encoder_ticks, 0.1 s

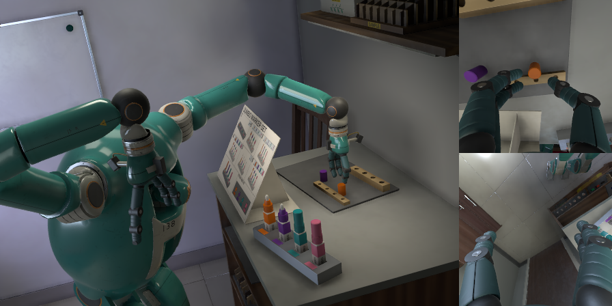R joints 30 125 19 119 135 -96 -47, 307 -314 346, 0 0 -100, 0 100 0, 126, tips 0 -75 146, 12 74 147, -12 74 147. L joints 93 84 -87 82 -78 75 -39, 520 451 80, -1 0 -100, 56 -83 0, 40, tips 0 29 145, 12 -29 147, -12 -28 146. Torso joints 441. Base. Camera 861 -1082 832, -40 84 -37, 92 37 -14
2389,3469,2267,3404,3582,951,1517,126,0,-75,146,12,74,147,-12,74,147,3110,3006,1059,2980,1161,2896,1602,40,0,29,145,12,-29,147,-12,-28,146,441,0,0,2048

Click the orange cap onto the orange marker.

2389,3470,2267,3404,3582,951,1517,126,0,-75,146,12,74,147,-12,74,147,3101,3004,1057,2984,1154,2882,1600,41,0,29,145,12,-29,146,-12,-28,146,441,0,0,2048
